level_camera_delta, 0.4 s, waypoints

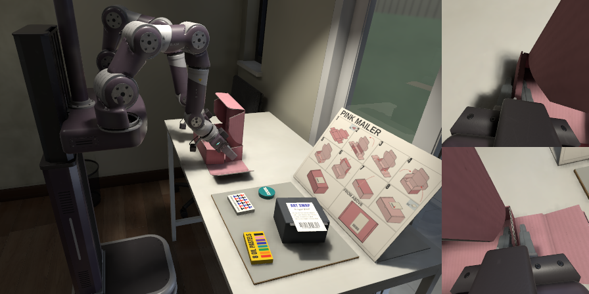R 65 576 1053, 65 74 20, 30 0 -95, 20. L -8 586 1269, 57 80 18, 30 1 -95, 18. Base. Camera 1433, 2 46 89, 100 -4 0

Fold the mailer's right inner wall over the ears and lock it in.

R471460488500500504494 L501506502501501495491 B500500500
